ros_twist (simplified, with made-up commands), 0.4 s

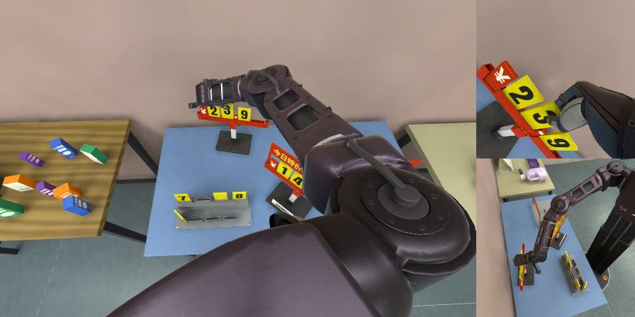R 627 -280 252, -10 -29 -95, 81 -57 9, 1, tips 12 32 104, 17 46 106, 4 45 105, -10 58 102, -23 60 92. Base. Camera 109 -35 853, 42 -24 -88, -50 -87 0

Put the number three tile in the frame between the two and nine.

twist: {linear: {x: -0.001, y: -0.001, z: -0.032}, angular: {x: -0.01, y: -0.02, z: 0.02}}
gripper: {position: 0.000}
thumb: {thumb_x: 0.000, thumb_y: 0.000, thumb_z: 0.000}
index: {index_x: 0.000, index_y: 0.000, index_z: 0.000}
middle: {middle_x: 0.000, middle_y: 0.000, middle_z: 0.000}
ring: {ring_x: 0.000, ring_y: 0.000, ring_z: 0.000}
little: {little_x: 0.000, little_y: 0.000, little_z: 0.000}
cmd_vel: {linear: {x: 0.000, y: 0.000}, angular: {z: 0.000}}
